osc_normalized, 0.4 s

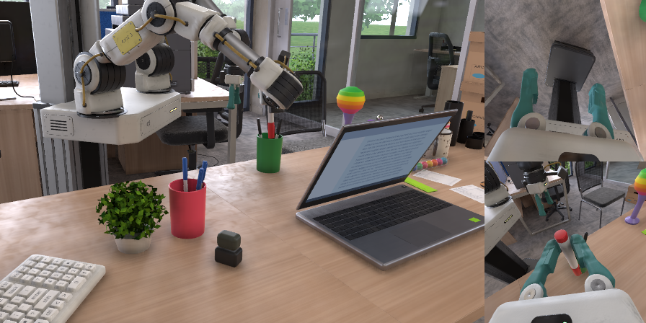R 501 -124 979, -27 93 -24, 95 29 8, 15. L 351 120 906, 0 0 -100, 0 -100 0, 72. Camera 651 -1212 1171, -19 93 -32, 98 21 3

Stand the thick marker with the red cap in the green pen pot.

[0.005, 0.300, 0.036, -0.018, 0.089, 0.061, 1.00, 0.000, 0.003, 0.000, 0.000, 0.000, 0.000, -1.00]
